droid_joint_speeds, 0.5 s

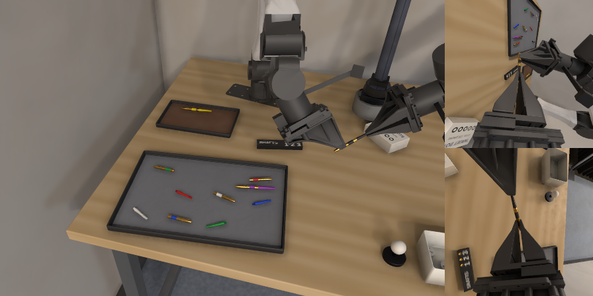R joints 26 2 119 33 60 90, 328 -33 916, 12 62 -78, 81 39 44, 6. L joints 51 -24 150 -5 77 -111, 294 17 938, 36 -79 -49, -1 -53 85, 3. Camera 958 11 1398, -69 -33 -64, -43 90 0

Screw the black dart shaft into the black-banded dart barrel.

[0.00, 0.00, 0.00, 0.00, 0.00, 0.00, 0.99, 0.00, 0.00, 0.00, 0.04, 0.01, -0.16, 0.65]
